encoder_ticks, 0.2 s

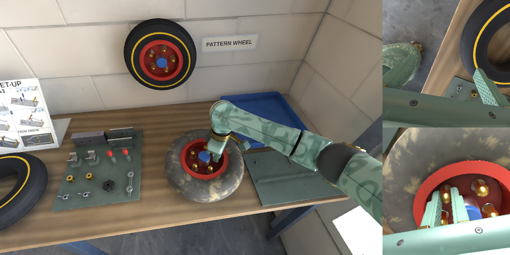R joints 52 26 -65 80 88 -106 -155, 481 -163 102, 0 0 -100, -82 57 0, 18. L joints 92 93 -110 99 -117 83 82, 318 553 201, -1 0 -100, 98 18 -1, 96. Torso joints 458. Base. Head -9 47. Camera 110 -12 675, 67 -10 -73, -15 -99 0
2640,2345,1308,2960,3044,839,283,18,3097,3107,798,3174,715,2996,2986,96,458,0,0,2048,1950,2584

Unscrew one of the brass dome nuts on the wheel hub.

2641,2345,1308,2959,3045,838,283,32,3097,3107,798,3174,715,2996,2986,96,458,0,0,2048,1948,2583
